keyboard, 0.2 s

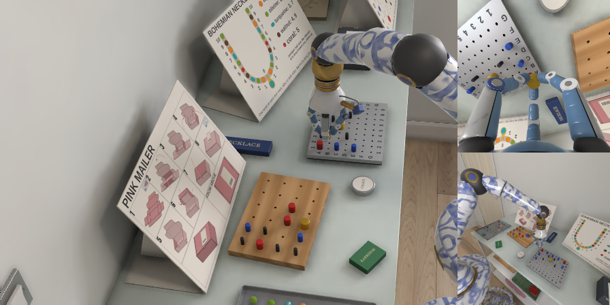R 139 1103 1259, 0 100 1, -95 0 -31, 17, tips 0 -15 146, 14 8 147, -15 9 146. Camera 2017, -7 67 74, 100 10 0

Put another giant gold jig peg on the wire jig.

> d32 w32 e4 x15
